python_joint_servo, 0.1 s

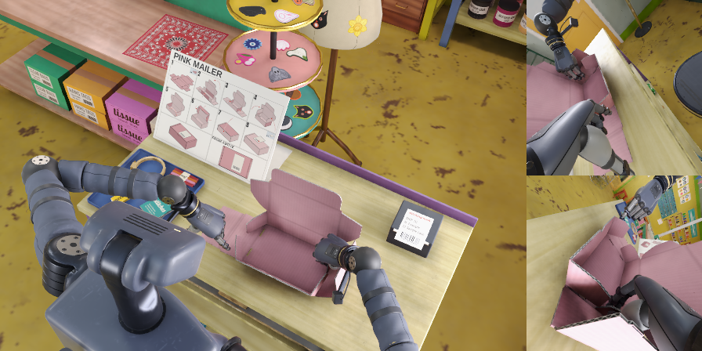R joints 54 45 -65 98 80 -50 -57, 558 -125 901, 40 1 -92, -1 100 1, 0, tips 13 41 123, 23 52 124, 6 54 124, -10 42 56, -22 42 51. L joints 66 63 -82 126 72 -56 -18, 419 179 922, 15 19 -97, -22 96 15, 72, tips 15 13 123, 15 -105 124, 6 -44 74, -10 -40 66, -21 -39 60. Torso joints 723. Base. Camera -199 -405 2190, 54 35 -76, 56 -83 1
right.servo_j([0.935, 0.789, -1.126, 1.714, 1.390, -0.877, -0.988])
right.gripper.move(0.000)
right.move_thumb(0.013, 0.041, 0.123)
right.move_index(0.023, 0.052, 0.124)
right.move_middle(0.006, 0.054, 0.124)
right.move_ring(-0.010, 0.042, 0.056)
right.move_little(-0.022, 0.042, 0.051)
left.servo_j([1.159, 1.102, -1.431, 2.199, 1.248, -0.975, -0.313])
left.gripper.move(0.072)
left.move_thumb(0.015, 0.013, 0.123)
left.move_index(0.015, -0.105, 0.124)
left.move_middle(0.006, -0.044, 0.074)
left.move_ring(-0.010, -0.040, 0.066)
left.move_little(-0.021, -0.039, 0.060)
torso.move(0.723)
base.move(0.000, 0.000, 0.000)

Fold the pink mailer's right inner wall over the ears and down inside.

right.servo_j([0.926, 0.778, -1.136, 1.691, 1.393, -0.875, -1.002])
right.move_thumb(0.018, 0.060, 0.115)
right.move_index(0.021, 0.044, 0.121)
right.move_middle(0.005, 0.048, 0.120)
right.move_little(-0.021, 0.041, 0.052)
left.servo_j([1.211, 1.008, -1.447, 2.101, 1.282, -0.991, -0.323])
left.gripper.move(0.071)
left.move_thumb(0.016, 0.013, 0.123)
left.move_index(0.015, -0.106, 0.124)
left.move_middle(0.006, -0.043, 0.074)
